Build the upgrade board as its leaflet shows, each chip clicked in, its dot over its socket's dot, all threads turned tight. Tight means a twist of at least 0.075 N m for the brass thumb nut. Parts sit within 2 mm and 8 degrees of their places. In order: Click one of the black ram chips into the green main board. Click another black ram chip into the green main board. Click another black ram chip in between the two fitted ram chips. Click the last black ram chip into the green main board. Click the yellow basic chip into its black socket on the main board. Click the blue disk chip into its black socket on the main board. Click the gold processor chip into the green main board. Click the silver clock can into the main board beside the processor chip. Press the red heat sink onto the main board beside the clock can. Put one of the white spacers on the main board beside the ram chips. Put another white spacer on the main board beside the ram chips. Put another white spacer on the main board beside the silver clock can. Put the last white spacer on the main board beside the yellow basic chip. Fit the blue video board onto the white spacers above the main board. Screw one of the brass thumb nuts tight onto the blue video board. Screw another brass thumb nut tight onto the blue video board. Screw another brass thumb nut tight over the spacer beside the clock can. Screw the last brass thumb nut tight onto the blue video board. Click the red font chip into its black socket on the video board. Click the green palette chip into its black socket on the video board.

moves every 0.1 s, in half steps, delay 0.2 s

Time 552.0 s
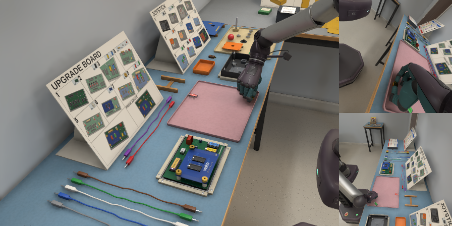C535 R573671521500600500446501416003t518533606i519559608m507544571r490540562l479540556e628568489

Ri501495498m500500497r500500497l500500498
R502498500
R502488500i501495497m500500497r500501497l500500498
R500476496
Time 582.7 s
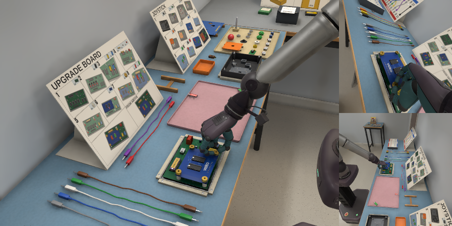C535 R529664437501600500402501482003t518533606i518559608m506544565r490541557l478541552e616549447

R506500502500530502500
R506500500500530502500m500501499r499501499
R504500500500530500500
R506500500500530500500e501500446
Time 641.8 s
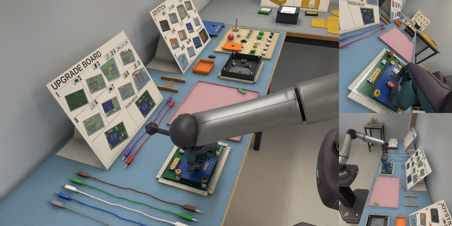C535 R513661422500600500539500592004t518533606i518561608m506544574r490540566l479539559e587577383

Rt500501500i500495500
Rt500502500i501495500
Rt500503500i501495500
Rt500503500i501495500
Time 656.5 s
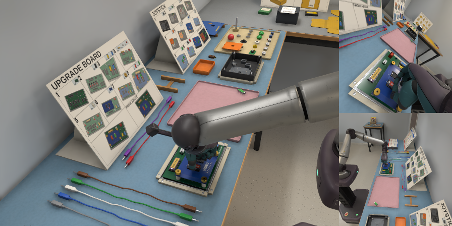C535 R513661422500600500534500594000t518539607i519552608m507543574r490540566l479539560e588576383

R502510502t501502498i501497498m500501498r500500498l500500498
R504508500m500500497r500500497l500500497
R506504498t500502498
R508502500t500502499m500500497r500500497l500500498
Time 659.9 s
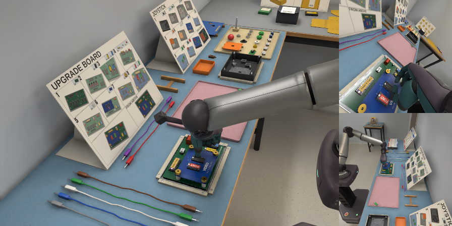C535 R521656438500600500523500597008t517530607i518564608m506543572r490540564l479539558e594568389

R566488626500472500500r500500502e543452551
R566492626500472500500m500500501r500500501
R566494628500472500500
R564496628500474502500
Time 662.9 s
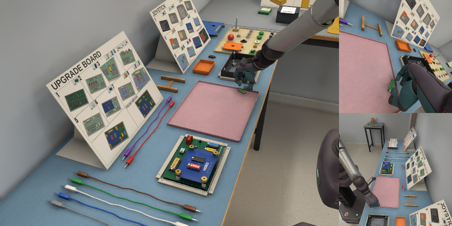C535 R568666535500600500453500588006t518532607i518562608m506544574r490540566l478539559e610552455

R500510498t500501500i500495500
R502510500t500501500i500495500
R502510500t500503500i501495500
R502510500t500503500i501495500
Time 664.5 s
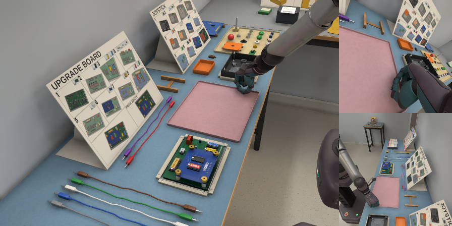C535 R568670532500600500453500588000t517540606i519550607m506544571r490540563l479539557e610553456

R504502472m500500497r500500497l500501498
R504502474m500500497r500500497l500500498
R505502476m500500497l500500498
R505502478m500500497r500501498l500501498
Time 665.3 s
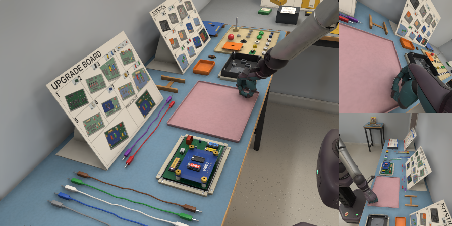C535 R568670525500600500453500588000t518540606i520550607m506544564r490541557l479541552e611551451

R502490498t500498500i500503501m500500503r500500503l500500502
R502484500t500493501i499510501m500501504r500500504l500500503
R502480500t500489502i498515501m500500505r500498504l501497504
R502478498r500499506l501498505
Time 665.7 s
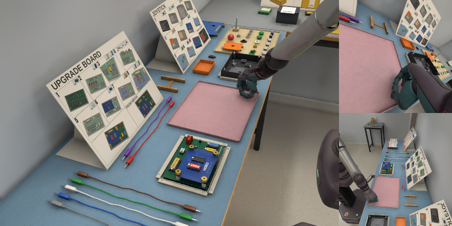C535 R569669525500600500453500588000t517537606i519554608m506544567r490541560l478541554e611551450

R502480500t500494500m500499505
R500484500t500498499m500499504l500500503
R502488500
Ri500499500r500500501
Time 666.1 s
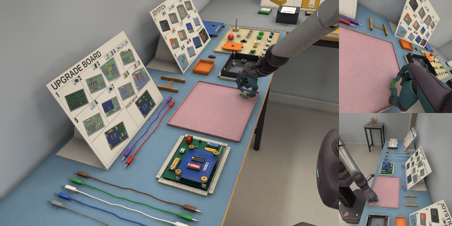C535 R569665525500600500453500588012t517528607i517566608m506544573r490540565l479539559e611550447

hold
R502498500
hold
hold
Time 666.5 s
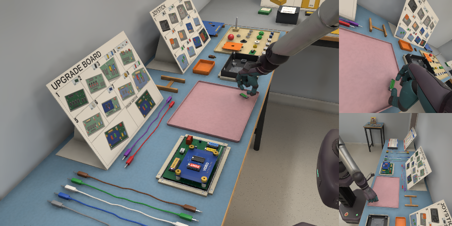C535 R568665525500600500453500588012t517528606i517566608m506543574r490540566l479539560e612550446

R500496500500496500500
R502492500500492500500
R502490500500484500500
R502490500500478500500
R500490500500468500500
R500490500500462500500
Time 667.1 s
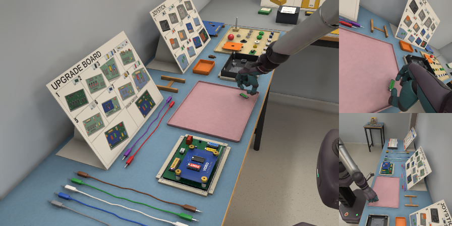C535 R568664525500600500448500586012t517528606i517565608m506543574r490540566l479539560e615549448

R500492502500456500500
R500492502500452500500e546504537
R500494502500450500500
R500494502500450502500
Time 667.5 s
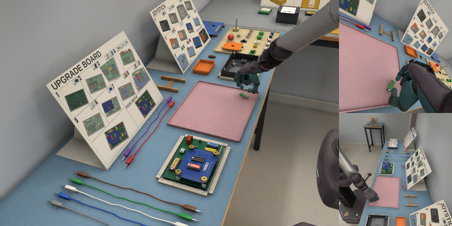C535 R568663525501600500432501573012t517528606i517565608m506543574r490540566l479539560e624550454

R500494502500450502500
R500496502500452502500
R500496502500452502500
R500498500500452500500
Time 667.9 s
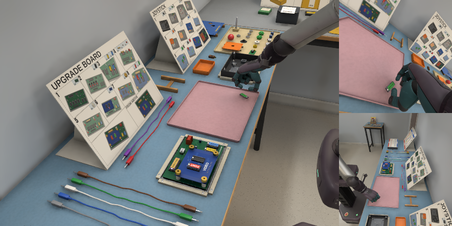C535 R568662525501600500412500548012t517528606i517565608m506543574r490540566l479539560e629551460

R500498500500450500500
R500500500500450500500
R500500500500450500500
R500500502498452500500
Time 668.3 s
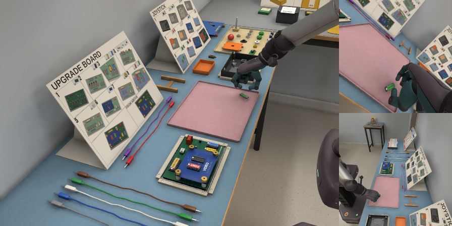C535 R568662525501600500403501526012t517528606i517565608m506543574r490540566l479539560e631553465

R500500502498452500500
R502502502498452500500
R502502500500452500500
R502502500500452500500
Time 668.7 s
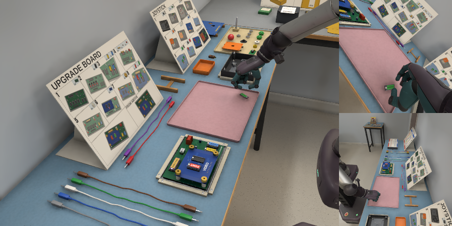C535 R568662526501600500400501495012t517528606i517565608m506543574r490540566l479539560e632556472

R500502500500452500500
R500504500500452500500
R500506500500454500500
R500508500500458500500
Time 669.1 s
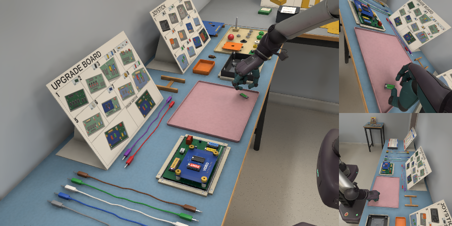C535 R568662526501600500405501469012t517528606i517565608m506543574r490540566l479539560e632560478

R500510500498464500500
R500512500500472500500
R500514498
R500514498
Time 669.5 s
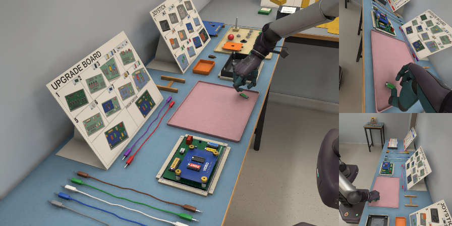C535 R568664526501600500413501451012t517528606i517565608m506543574r490540566l479539560e631563484

hold
hold
hold
R502500498
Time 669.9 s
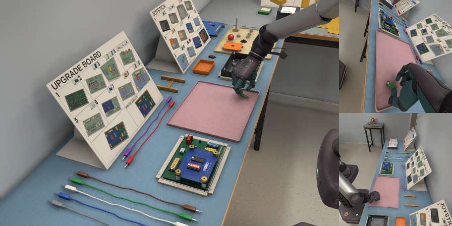C535 R567666526501600500416501446012t517528606i517565608m506543574r490540566l479539560e631565485

hold
hold
hold
hold
R500498496
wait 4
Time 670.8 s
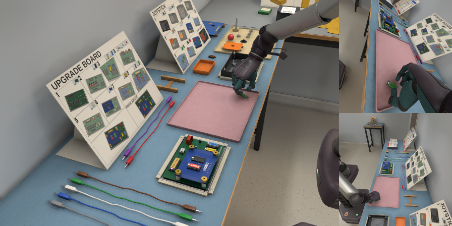C535 R567666526501600500416501446012t517528606i517565608m506543574r490540566l479539560e631564485

R502502498
R502506498498500502500
R500512498498502502500
R500514498
R500514498
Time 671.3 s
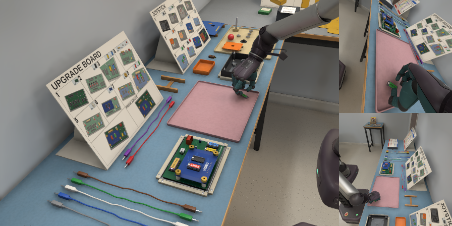C535 R567667526500600500415500447012t517528606i517565608m506543574r490540566l479539560e631565486

R500514498
R502514498
R502512498
R502508500
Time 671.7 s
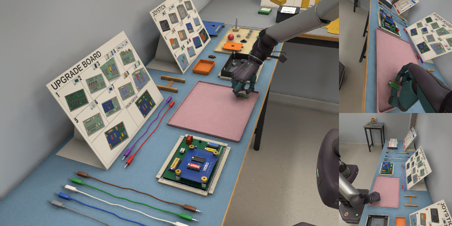C535 R567670526500600499415500447012t517528606i517565608m506543574r490540566l479539560e631566487

hold
hold
R500500498
Rt501505500i501495500
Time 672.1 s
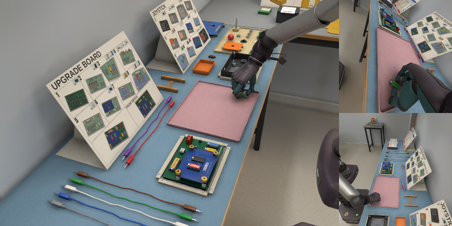C535 R567671526500600500415500447012t517528606i517565608m506543574r490540566l479539560e631567488

hold
Rt500505500i500494500
Ri501494500
Rt500498499i500499499
Rt500499499i500498498m500500499r500500499l500501499
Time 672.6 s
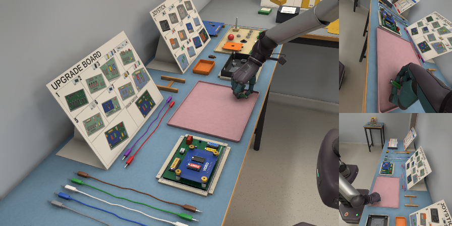C535 R567671526500600499415500447004t517532607i518560609m506543574r490540566l479539560e631567488

Rt501503498i501497497m500500497r500500497l501500497
hold
Rt501505498i501496499m500500497r500500497l501501497
Rt500504499m500500497r500500497l501501497
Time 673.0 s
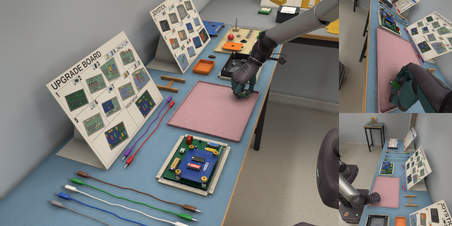C535 R567671526500600500415500447004t518532606i519559607m506543571r490540564l479539557e631567488

Ri500494498m500500497r500500497
Rm500500497r500500497l500500498
Rm500500497r500500497l500500498
hold
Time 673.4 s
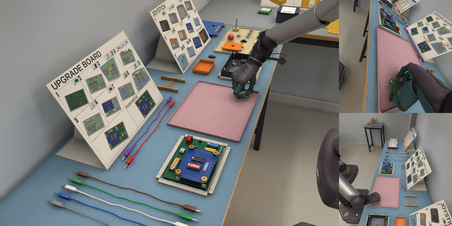C535 R567671526500600500415500447004t518533606i518559608m507543567r491540560l479540554e631567488

Rm500500497r500501497l500501498
R502492498
R502482498
R498468492500504500500t500504498m500501498r499501499l500501499
R493456482500512500500
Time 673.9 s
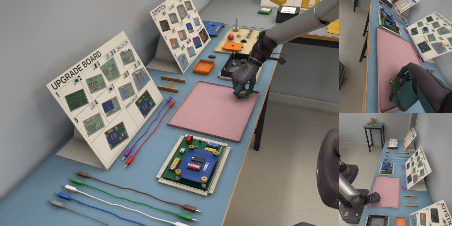C535 R567671526500600500415500447004t518532607i518559608m507543564r491541557l479541552e631566487

R486452469500522500500
R479452455500534500500m500501500r500502499
R472460442500542500500
R470466436500546500500
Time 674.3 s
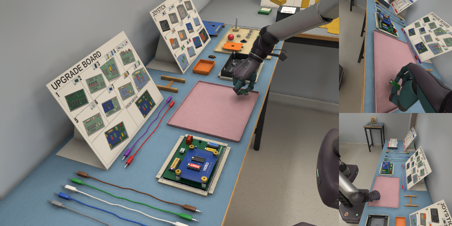C535 R566664523500600499411500454004t518532607i518559608m507544563r490542557l478542551e631561480

R468472432500548500500
R468476432500550500500
R466480432500550500500
R466484432500550500500
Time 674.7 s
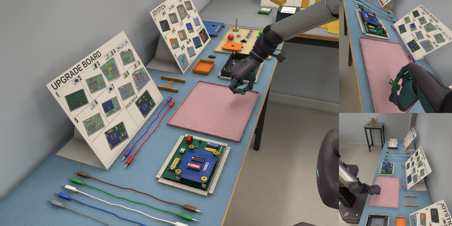C535 R560659513500600499403500478005t518532607i518559608m507545563r490543556l478542551e631553467

R466486432500550500500
R468486432500550500500
R468488432500550502500
R468490432500550500500
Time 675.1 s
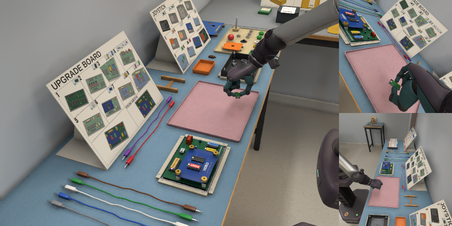C535 R555656502500600499400500506005t518533607i518559608m507545563r490543556l478542551e629549453

R468492434500548500500
R470492438500544500500
R472492444502540500500
R475492449500538500500
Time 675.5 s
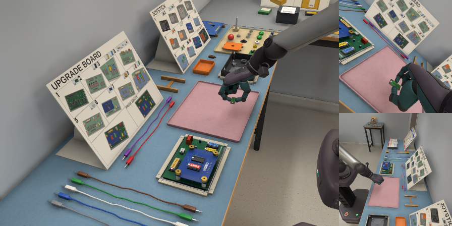C535 R549655490500600499406501535005t518533607i518559608m507545563r490543556l478542551e628547441

R475494455500534502500
R477494459500532502500
R477496459500532500500
R477496457500534500500
